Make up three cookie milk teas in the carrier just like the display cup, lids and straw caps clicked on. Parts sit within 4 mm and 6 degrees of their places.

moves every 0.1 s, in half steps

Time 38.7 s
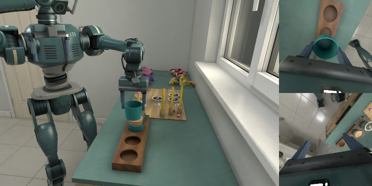C520 R415531439500600500576500565110e347490410 L495580429500600500401500513073e494529504

L503508489
hold
hold
hold
L498512501500498500500
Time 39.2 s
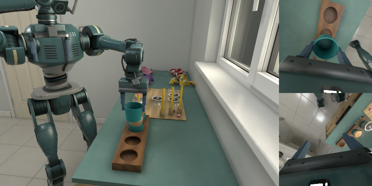C520 R415531439500600500576500565110e347490410 L495580428500600500401500514073e493529503

L497528502
L497552502
L498570501
L498576501
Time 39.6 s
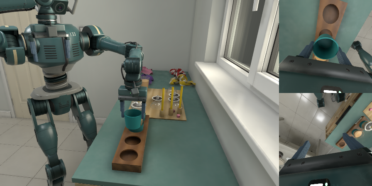C520 R415531439500600500576500565110e347490410 L494591428500600500401500513073e493534503

L498574501
L500568500
L500558500
L500548500
